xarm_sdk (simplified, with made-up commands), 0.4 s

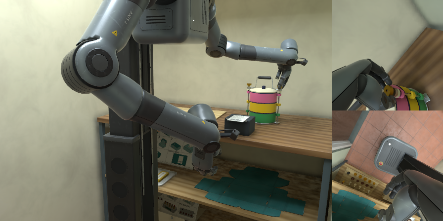R 190 -6 886, 14 92 -36, -29 -31 -91, 35, tips 17 21 124, 26 72 125, 6 73 124, -15 73 121. L 383 718 1048, -29 4 -96, -16 -99 1, 25, tips 17 -28 123, 26 -69 124, 6 -70 125, -13 -40 58. Base. Camera 355 -884 1244, -35 91 -21, 93 36 -1
right.set_servo_cartesian([190.0, -6.2, 886.4, -111.4, 12.8, -13.7])
right.set_gripper_position(308)
right.move_thumb(17.1, 21.3, 123.6)
right.move_index(25.8, 72.3, 124.6)
right.move_middle(5.6, 72.9, 124.4)
right.move_ring(-14.9, 73.1, 121.2)
left.set_servo_cartesian([383.0, 717.7, 1047.7, 179.6, 16.8, -9.1])
left.set_gripper_position(220)
left.move_thumb(16.5, -28.0, 123.4)
left.move_index(25.5, -68.7, 124.4)
left.move_middle(5.6, -70.0, 124.7)
left.move_ring(-13.3, -40.4, 58.3)
base.move(0.0, 0.0, 0.0)

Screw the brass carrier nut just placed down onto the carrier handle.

right.set_servo_cartesian([189.9, -6.1, 886.4, -111.4, 12.9, -13.6])
right.set_gripper_position(307)
right.move_thumb(17.1, 21.0, 123.6)
right.move_index(25.8, 72.5, 124.6)
right.move_middle(5.6, 72.9, 124.3)
right.move_ring(-15.3, 73.0, 121.2)
left.set_servo_cartesian([383.8, 719.1, 1048.8, 179.6, 17.6, 22.6])
left.set_gripper_position(237)
left.move_thumb(16.5, -24.9, 123.4)
left.move_index(25.5, -67.7, 124.4)
left.move_middle(5.6, -69.0, 124.7)
left.move_ring(-13.3, -40.4, 64.9)
